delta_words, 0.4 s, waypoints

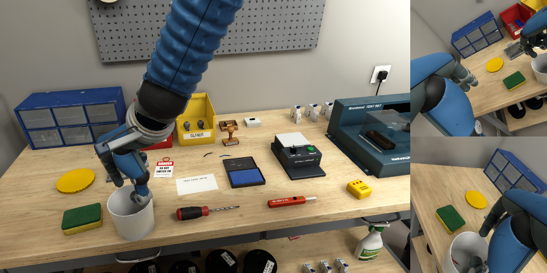R -201 436 463, -3 100 -3, -71 0 70, 30, tips 29 37 181, 29 115 186, 11 70 120, -18 64 106. L -405 291 243, 0 100 0, 32 0 -95, 154, tips 26 17 196, 37 -167 198, 7 -168 200, -22 -169 194. Camera 1440, -2 53 85, 100 3 0

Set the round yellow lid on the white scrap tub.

R left 36 up 31 away 25 tipaway 1 ccw 2 open 8t497494506i499503503m500500500r500500500 L right 0 tipaway 0
